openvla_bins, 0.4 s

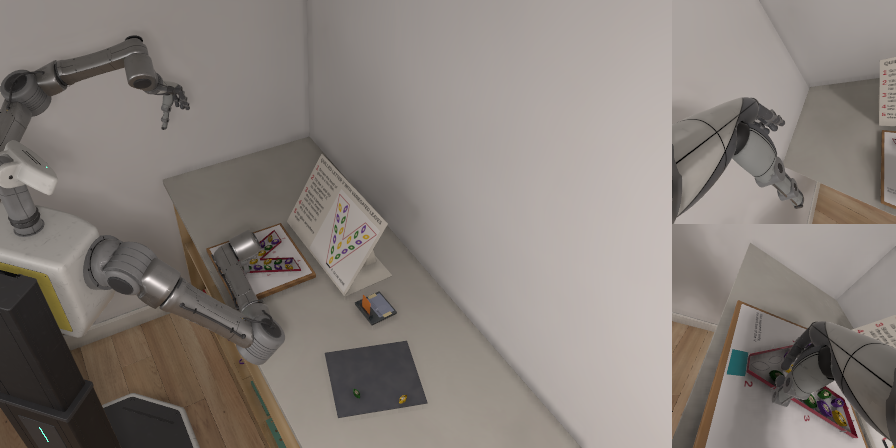R -302 139 2059, -2 73 68, -7 -68 73, 3, tips 17 36 123, 19 64 123, 7 47 74, -10 44 66. L -503 -340 1908, -2 73 68, -29 65 -71, 104, tips 9 10 133, 25 -112 135, 6 -113 135, -11 -113 131. Base. Camera 1547, 1 -73 -68

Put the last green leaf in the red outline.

149 133 106 124 153 157 44 127 121 127 127 136 128 128 128 132 128 127 132 128 128 128 128 128 128 255 128 128 128 128 128 128 128 128 128 128 128 128 128 128 128
